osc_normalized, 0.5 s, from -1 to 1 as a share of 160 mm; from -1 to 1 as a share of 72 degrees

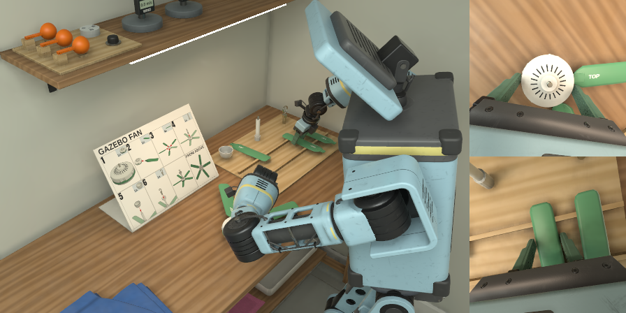R 337 -631 30, 32 -15 -93, -41 -91 1, 49. L 412 -39 36, 33 7 -94, 20 -98 -1, 102. Base. Camera 81 1058 1098, 25 -79 -57, -95 -31 0

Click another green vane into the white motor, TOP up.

[0.009, 0.010, 0.105, 0.000, 0.000, 0.000, 0.38, -0.001, 0.006, 0.006, 0.001, 0.000, -0.042, -0.59, 0.000, 0.000, 0.000]
